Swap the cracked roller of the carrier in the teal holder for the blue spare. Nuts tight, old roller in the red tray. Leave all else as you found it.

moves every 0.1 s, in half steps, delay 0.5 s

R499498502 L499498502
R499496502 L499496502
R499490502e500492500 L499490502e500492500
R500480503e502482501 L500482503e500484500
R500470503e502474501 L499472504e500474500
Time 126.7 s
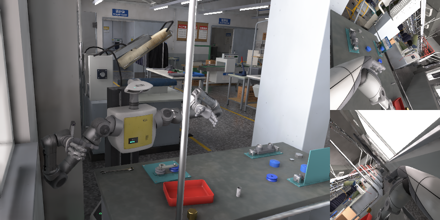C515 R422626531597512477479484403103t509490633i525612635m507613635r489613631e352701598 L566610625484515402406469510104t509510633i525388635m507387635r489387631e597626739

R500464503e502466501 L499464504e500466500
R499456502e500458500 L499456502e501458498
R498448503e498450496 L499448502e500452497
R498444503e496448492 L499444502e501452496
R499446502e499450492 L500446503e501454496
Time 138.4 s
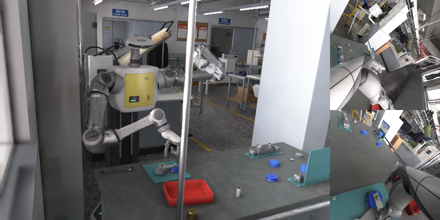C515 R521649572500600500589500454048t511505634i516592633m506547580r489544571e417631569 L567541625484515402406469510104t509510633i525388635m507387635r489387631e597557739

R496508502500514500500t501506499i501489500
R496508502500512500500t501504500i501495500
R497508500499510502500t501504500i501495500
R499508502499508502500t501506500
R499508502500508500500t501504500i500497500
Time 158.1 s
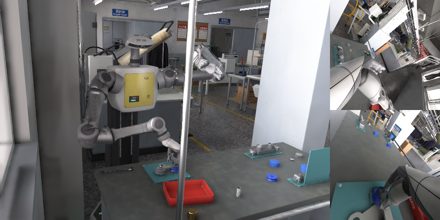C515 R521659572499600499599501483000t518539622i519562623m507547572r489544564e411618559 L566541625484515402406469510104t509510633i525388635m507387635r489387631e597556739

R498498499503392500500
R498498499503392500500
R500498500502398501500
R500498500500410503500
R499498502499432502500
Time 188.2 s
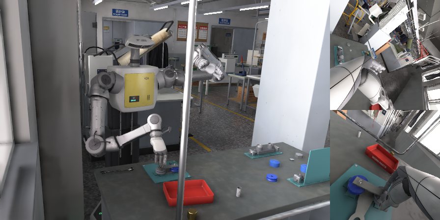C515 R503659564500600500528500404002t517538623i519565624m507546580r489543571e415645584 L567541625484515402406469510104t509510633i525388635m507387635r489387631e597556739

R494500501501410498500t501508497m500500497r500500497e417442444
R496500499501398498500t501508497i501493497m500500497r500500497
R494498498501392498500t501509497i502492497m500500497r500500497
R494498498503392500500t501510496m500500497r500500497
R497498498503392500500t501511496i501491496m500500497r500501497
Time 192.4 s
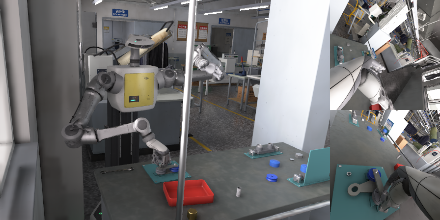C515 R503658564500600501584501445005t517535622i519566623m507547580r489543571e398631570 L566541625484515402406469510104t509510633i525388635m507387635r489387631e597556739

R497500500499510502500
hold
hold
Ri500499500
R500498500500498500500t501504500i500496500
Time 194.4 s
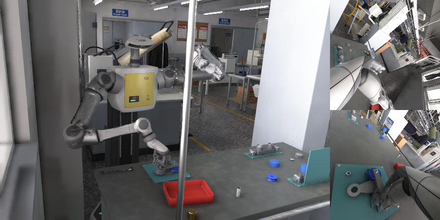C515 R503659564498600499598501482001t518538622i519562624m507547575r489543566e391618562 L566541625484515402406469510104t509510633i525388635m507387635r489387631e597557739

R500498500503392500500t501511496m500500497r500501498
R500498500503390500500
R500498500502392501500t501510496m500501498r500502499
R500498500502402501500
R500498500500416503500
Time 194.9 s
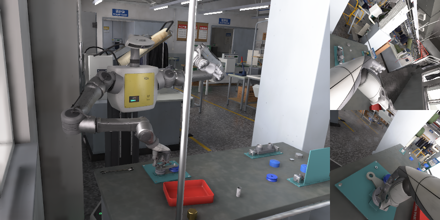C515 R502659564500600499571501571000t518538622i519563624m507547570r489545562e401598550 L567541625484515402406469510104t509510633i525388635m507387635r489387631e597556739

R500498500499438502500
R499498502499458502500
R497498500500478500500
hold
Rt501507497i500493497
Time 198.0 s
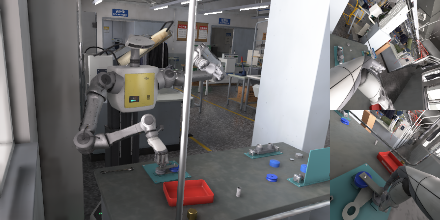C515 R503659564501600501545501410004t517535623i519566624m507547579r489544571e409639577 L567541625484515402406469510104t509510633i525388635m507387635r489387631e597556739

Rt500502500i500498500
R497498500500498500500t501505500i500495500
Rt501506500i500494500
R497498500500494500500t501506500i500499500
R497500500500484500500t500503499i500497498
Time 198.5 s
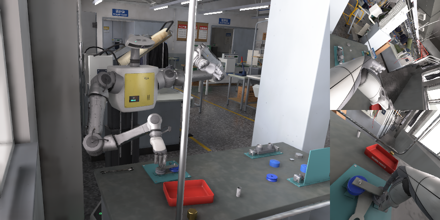C515 R503659564500600500528500404004t517535623i519566624m507547579r489544571e413640578 L567541625484515402406469510104t509510633i525388635m507387635r489387631e597556739

R497500500500472500500t500506497i501493496m500500499r500500498
R496500499500450500500t501509496i502489495m500500496r500500497
R496500499501428498500t501511496i502489495r500500497e429456458
R496498499501410498500t501511496m500500497r500500497
R496498499501398498500t501511496m500500497r500500497
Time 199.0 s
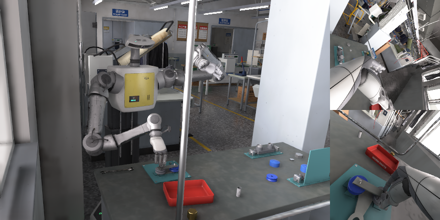C515 R503659564500600500533500406000t518540623i519564624m507547579r489544571e412639577 L567541625484515402406469510104t509510633i525388635m507387635r489387631e597556739

R496498499501394498500t501511495m500500497r500500497
R496498499501394498500
R496498499503392500500t501511495m500500497r500501497
R497498498503392500500
R497498498503392500500t501511496m500500497r500501497
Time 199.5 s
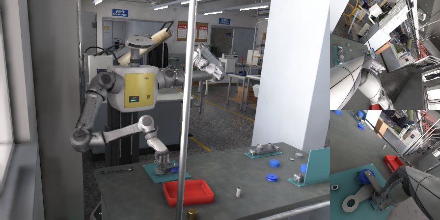C515 R503659564499600500585501447000t518539623i519563624m507547575r489544567e396627567 L566541625484515402406469510104t509510633i525388635m507387635r489387631e597556739

R498498499503394500500
R497498500503394500500t501511496m500501498r500501498
R497498500503392500500
R498498499503390500500
R500498500502392501500
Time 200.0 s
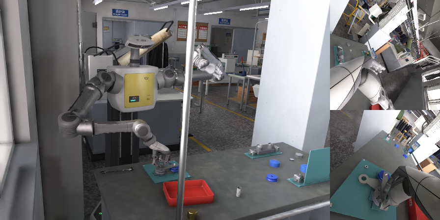C515 R503659564499600499592501540000t518539623i519563624m507547570r489545562e394600552 L566541625484515402406469510104t509510633i525388635m507387635r489387631e597556739

R499498502502402501500
R499498502502416501500
R499498502500436503500
R499498502499458502500
R497500500499478502500
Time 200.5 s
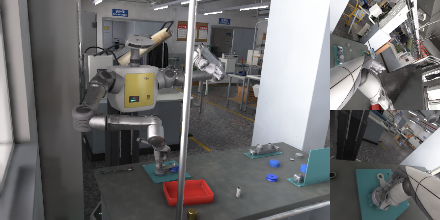C515 R503659563501600500520500598000t518540622i519563624m507548568r489546560e416594549 L567541625484515402406469510104t509510633i525388635m507387635r489387631e597556739

Rt501508497i502491496m500501499r500501500
Rt500505498i501494497
Rt500504498
Rt500503499i501496498m500500501
Rt500501500i500499500
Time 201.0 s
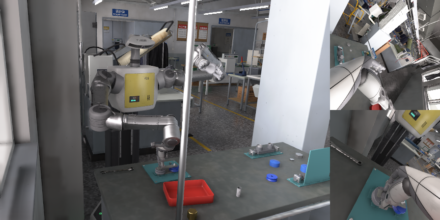C515 R503659563500600500471500596000t518540622i519563624m507548568r489546560e429594550 L567541625484515402406469510104t509510633i525388635m507387635r489387631e597556739

R497498500500504500500t500500501i500501500m500499500
R497498500500518500500t500499500m500500499
R497500500500534500500i500502500
R496498502498558499500t500498500
R496494502500580497500t500497500i500504500e424500490
R496494502500602497500t500497500i500502500m500500501r500499501
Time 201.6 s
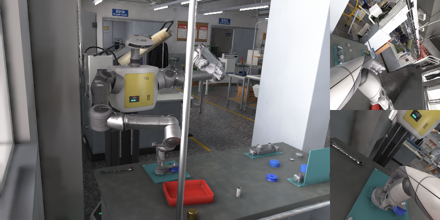C515 R503659563499600500471500596000t518540623i519563624m507548568r489547560e430593550 L567541625484515402406469510104t509510633i525388635m507387635r489387631e597556739

R496494502498616499500m500499506r500498505
R495496504500618497500i500499500m500498508r500499506
R498498503500614497500m500498508r500499506
R499498504500614497500m500500506r500499505e420558532
R500498503500616497500m500501504r500499504e438596548
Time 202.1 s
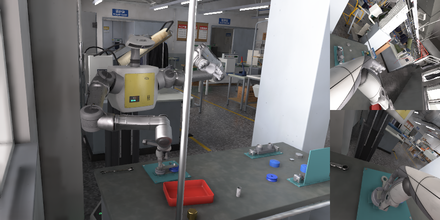C515 R503658563499600499519501598004t517537622i519566624m507549567r489547560e419594549 L567541625484515402406469510104t509510633i525388635m507387635r489387631e597556739

R499500502498618496500m500500502r500499503
R499500502497622498500m499500502
R500498503497624498500
R500500503497626498500
R500500503496616499500e584584554
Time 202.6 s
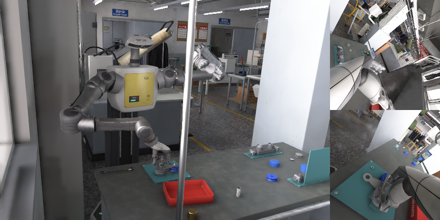C515 R503658564498600501597502523004t517536622i519566624m507547578r489544570e392604554 L566541625484515402406469510104t509510633i525388635m507387635r489387631e597556739

R500502503494604501500
R500502503496580502500
R500502503498554503500e561528526
R499500502498530503500
hold
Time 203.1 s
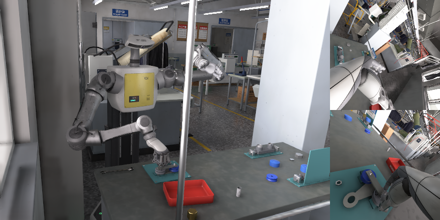C515 R503658564501600502566501425004t517536622i519566624m506547580r489543571e400631570 L566541625484515402406469510104t509510633i525388635m507387635r489387631e597556739

R496500499499504502500
hold
Rt500501500i500498500
R497498500500498500500t501505500i500495500
Ri500494500
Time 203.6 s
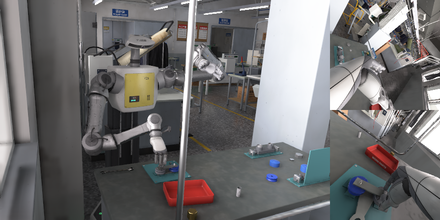C515 R503659564500600500528500404004t517536622i519566624m506547580r489543571e413638576 L567541625484515402406469510104t509510633i525388635m507387635r489387631e597556739

R496498499500498500500t501505500i501494499
R496500502500496500500t500502499i500497498
R496500502500488500500t501505498i501494497m500500499r500500499
R496500502501476498500i501494497m500500497r500500497
R496500499501456498500m500500496
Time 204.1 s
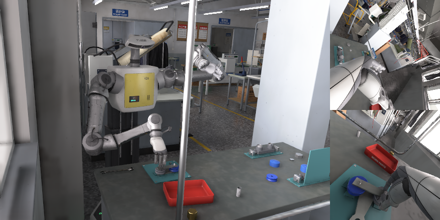C515 R503659564500600500528500404000t518539623i519563625m506547580r489543571e413638576 L567541625484515402406469510104t509510633i525388635m507387635r489387631e597556739

R496498499500436500500t500505498r500500497e435458463
R496498499500416500500t501506498i501493497m500500497r500501497
R496500499501400498500m500500497
R496500499501394498500t501507498m500500497r500501498
R494498498501392498500t501508497i501492496m500500497r500501498
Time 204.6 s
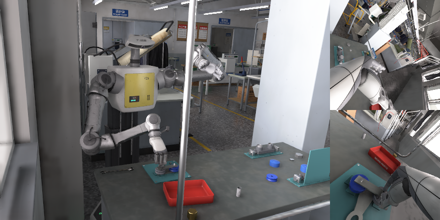C515 R503659564500600500545500411000t518540622i519562624m506547577r489543569e407635573 L567541625484515402406469510104t509510633i525388635m507387635r489387631e597556739

R497498498503392500500t501509497i501491496m500501497r500501497
R497498498504392498500
R497498498504392498500t501511496i502490495m500501498r500501498
R498500499503392500500
R498498499501392498500t501511496m500501498r500501498
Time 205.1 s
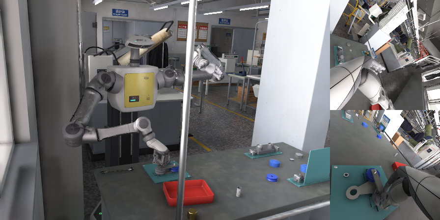C515 R503659564499600499594501467000t518540622i519562624m507547573r489545565e393621563 L566541625484515402406469510104t509510633i525388635m507387635r489387631e597556739

R498498499503392500500
R500498500503392500500
R500498500502392501500
R500500500500400500500
R500500500500410500500
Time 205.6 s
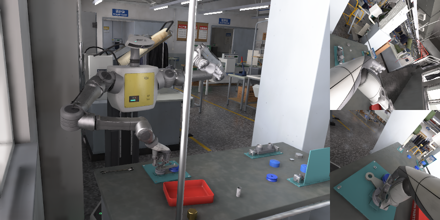C515 R502659564500600499574501567000t518540622i519562624m507548569r489546562e400593549 L567541625484515402406469510104t509510633i525388635m507387635r489387631e597556739

R500500500500430500500
R500500500499450502500
R499500502499472502500
hold
hold
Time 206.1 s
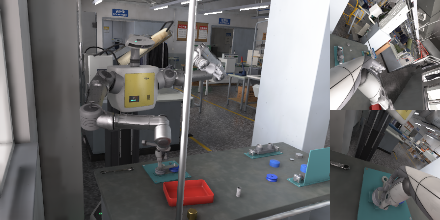C515 R502659563501600500501500600000t518540622i519562624m507549568r489547561e419592548 L567541625484515402406469510104t509510633i525388635m507387635r489387631e597556739

Rt501509497i502490496m500500499
R497500500500504500500t500504498i500496498
R497500500500516500500t500499500i499500500m500500501
R497498500500534500500i500501500m500500501
R497496500500558500500t500499500i500501500e453500492
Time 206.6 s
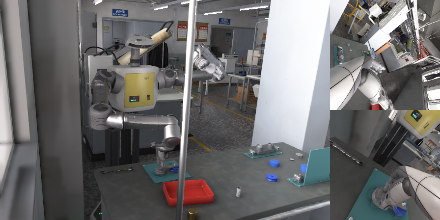C515 R503659563500600500470500595000t518540622i519562624m507549568r489547561e430592550 L567541625484515402406469510104t509510633i525388635m507387635r489387631e597556739

R497496500500580500500t500498500i500502500
R496496502498602499500t500497500i500503500m500500501r500499501
R495494504498616499500m500499503r500499503e391502498
R495494504500618497500t500498500m500498507r500499506
R498498503500616497500m500499508r500499506
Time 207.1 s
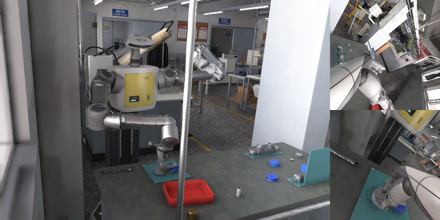C515 R503659563500600500494500600001t518539622i519563624m507549569r489547561e424592549 L567541625484515402406469510104t509510633i525388635m507387635r489387631e597556739

R499498502500612497500m500500506r500499506e420538522
R500498503500612497500i499500500m500499503r500498504
R500500503498614496500m500500502r500499503e458602548
R500500503498620496500m500500502
R498500503497624498500
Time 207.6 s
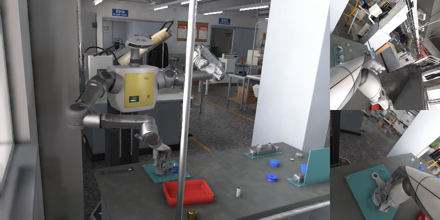C515 R502658563498600499580502560004t517536622i519566624m507547575r489545566e399592549 L566541625484515402406469510104t509510633i525388635m507387635r489387631e597556739

R500498503496624499500
R500500503496616499500
R502502504496606499500
R500502503496584502500
R499502502496558502500
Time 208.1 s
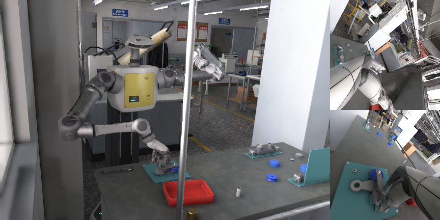C515 R502658564499600502596501472005t517535622i518567624m507547579r489544571e390610558 L566541625484515402406469510104t509510633i525388635m507387635r489387631e597556739

R499500502498534503500e540514513
R497500500499514502500
R497498500
hold
Ri500499500
